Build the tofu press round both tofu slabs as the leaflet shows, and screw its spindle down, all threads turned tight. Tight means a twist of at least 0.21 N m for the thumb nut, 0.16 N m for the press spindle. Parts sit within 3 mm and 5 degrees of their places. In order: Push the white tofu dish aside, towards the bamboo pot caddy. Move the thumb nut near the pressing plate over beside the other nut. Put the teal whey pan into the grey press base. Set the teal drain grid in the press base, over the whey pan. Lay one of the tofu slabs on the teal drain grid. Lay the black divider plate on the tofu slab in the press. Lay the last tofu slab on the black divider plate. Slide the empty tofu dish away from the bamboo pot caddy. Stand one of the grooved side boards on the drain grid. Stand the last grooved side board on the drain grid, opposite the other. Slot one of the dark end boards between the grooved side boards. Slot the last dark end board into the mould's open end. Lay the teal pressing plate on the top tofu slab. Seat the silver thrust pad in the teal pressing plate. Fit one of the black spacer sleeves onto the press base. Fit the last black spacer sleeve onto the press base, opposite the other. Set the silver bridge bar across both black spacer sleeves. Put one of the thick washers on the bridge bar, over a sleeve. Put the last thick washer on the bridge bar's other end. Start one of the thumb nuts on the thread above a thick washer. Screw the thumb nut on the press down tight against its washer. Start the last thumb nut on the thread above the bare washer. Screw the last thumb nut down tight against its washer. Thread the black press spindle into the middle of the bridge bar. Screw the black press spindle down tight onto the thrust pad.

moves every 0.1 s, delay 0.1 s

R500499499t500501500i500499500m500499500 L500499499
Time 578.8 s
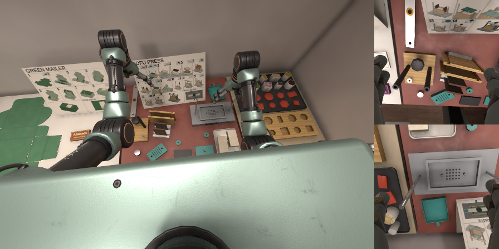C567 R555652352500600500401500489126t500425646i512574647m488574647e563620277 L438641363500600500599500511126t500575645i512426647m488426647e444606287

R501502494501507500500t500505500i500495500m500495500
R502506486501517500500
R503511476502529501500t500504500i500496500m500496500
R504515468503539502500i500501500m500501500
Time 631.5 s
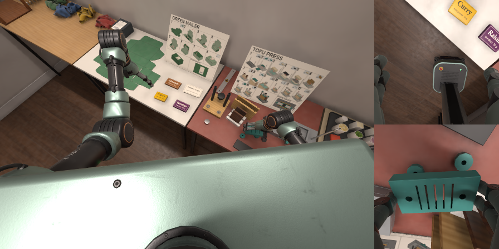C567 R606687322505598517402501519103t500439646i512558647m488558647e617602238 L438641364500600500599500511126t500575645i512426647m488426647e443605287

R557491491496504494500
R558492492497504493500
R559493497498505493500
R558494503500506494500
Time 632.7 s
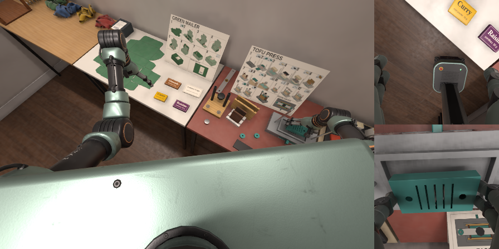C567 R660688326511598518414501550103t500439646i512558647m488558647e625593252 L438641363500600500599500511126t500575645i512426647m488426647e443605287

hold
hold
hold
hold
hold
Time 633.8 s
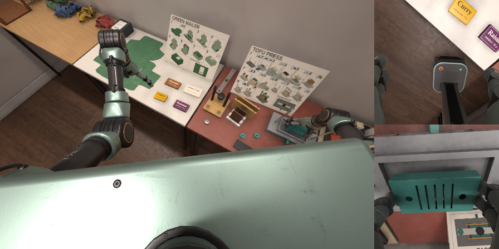C567 R660688326511598518414501551103t500439646i512558647m488558647e625592251 L438641363500600500599500511126t500575645i512426647m488426647e443605287

R497502498
R498503498
R499503499
R499503499
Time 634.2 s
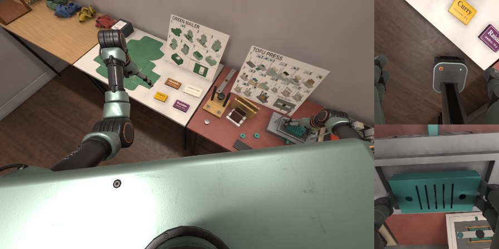C567 R660690326511598518414501551103t500439646i512558647m488558647e624594252 L438641363500600500599500511126t500575645i512426647m488426647e443605287

R498502499500500500500
R499503499
R499503498
R499503498
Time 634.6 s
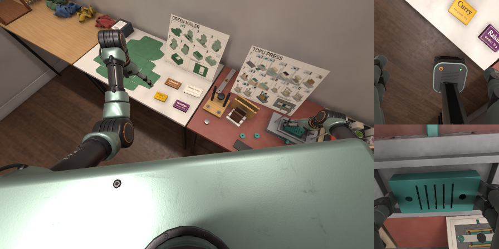C567 R660692326511598518414501551103t500438646i512558647m488558647e622596252 L438641363500600500599500511126t500575645i512426647m488426647e443605287

hold
R499500499
hold
hold
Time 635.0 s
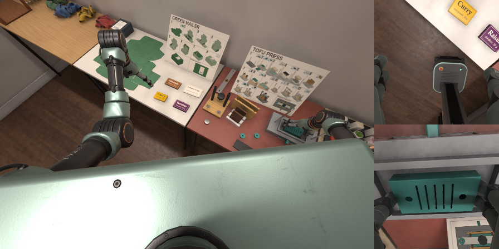C567 R660693326511598518414501551103t500438645i512558647m488558647e622596253 L438641363500600500599500511126t500575645i512426647m488426647e443605287

hold
Rt500509501i500492501m500492501
Rt500501500i500500501m500500501
Rt500499500i500502500m500502500
Rt500498500i500503500m500503500
Rt500497500i500503500m500503500
Rt500497500i500503500m500503500
R499498499i500503500m500503500
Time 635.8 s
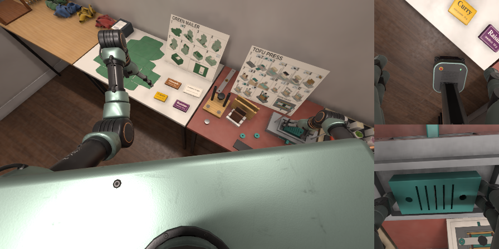C567 R660693326511598518414501551112t500434645i512563647m488563647e622596253 L438641363500600500599500511126t500575645i512426647m488426647e443605287

Rt500500501
hold
hold
Rt500501500
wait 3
R499494499
R499487498
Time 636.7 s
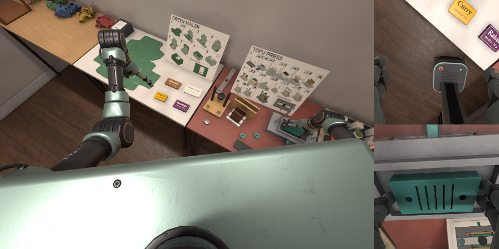C567 R660693326511598518414501551112t500435646i512564647m488564647e622596253 L438641363500600500599500511126t500575645i512426647m488426647e443605287

R499482498
R499482498
R499486498
R499492499
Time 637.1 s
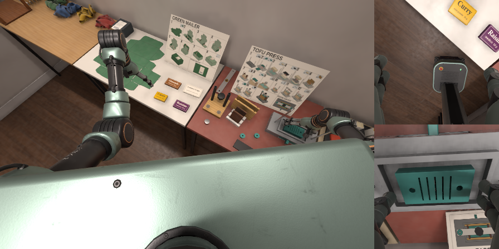C567 R660686326511598518414501551112t500435646i512564647m488564647e627590250 L438641363500600500599500511126t500575645i512426647m488426647e443605287

hold
hold
hold
R501496485499510504500
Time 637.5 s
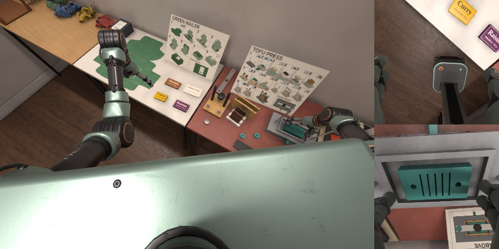C567 R659685326511598518414501551112t500435646i512564647m488564647e627590250 L438641363500600500599500511126t500575645i512426647m488426647e443605287

R504495469499521507500
R508497453498529508500
R510500444496533507500
R511501441494534506500
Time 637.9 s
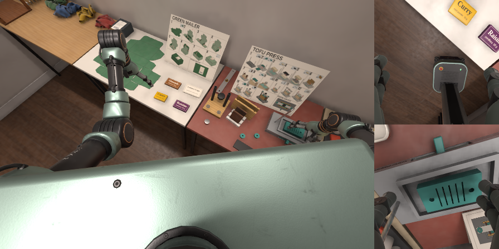C567 R662685311507599512436495577112t500435646i512564647m488564647e634577244 L438641363500600500599500511126t500575645i512426647m488426647e443605287

R511502441493534505500
R513504440494538505500
R514506443496541503500
R515507444496545502500
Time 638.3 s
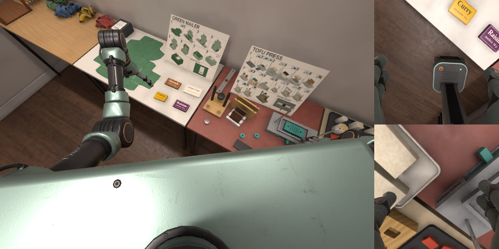C567 R668687285503600501486499599112t500435646i512564647m488564647e637568241 L438641364500600500599500511126t500575645i512426647m488426647e443605288

R515508446497546502500
R510506461500538501500
R504504479502527500500
R501502491502517500500
